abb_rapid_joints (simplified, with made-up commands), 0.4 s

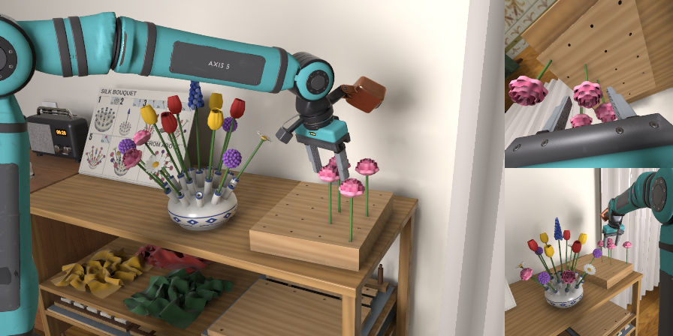R joints -38 4 101 6 59 -21, 590 444 180, 16 25 -96, -84 55 0, 66. Base. Camera 740 -611 570, -28 90 -34, 96 28 -6
MoveAbsJ [-38.2,3.8,101.2,6.3,58.7,-21.2], v10, fine, tool0;
g_MoveTo 65.5;
Set_base [0.0,0.0,0.0];

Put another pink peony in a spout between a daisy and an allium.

MoveAbsJ [-38.3,4.0,102.3,6.4,57.4,-21.4], v40, fine, tool0;
g_MoveTo 25.5;
